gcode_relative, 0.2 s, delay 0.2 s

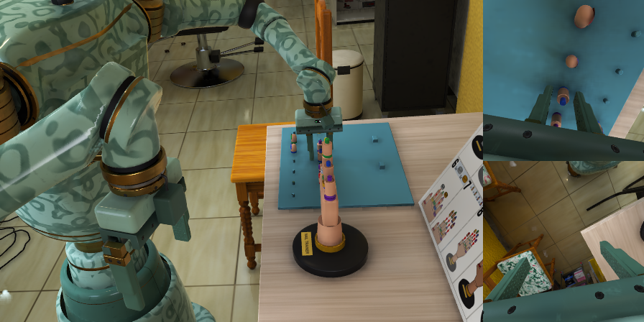R 440 -363 1045, 0 0 -100, 0 100 0, 110. L 461 343 777, 2 0 -100, -96 -27 -2, 34. Base. Camera 741 -744 1463, -36 77 -52, 93 36 -11

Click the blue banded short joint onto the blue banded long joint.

T2 G91 G1 X0.0 Y0.0 Z0.0 A0.0 B0.0 C0.0 S0.0
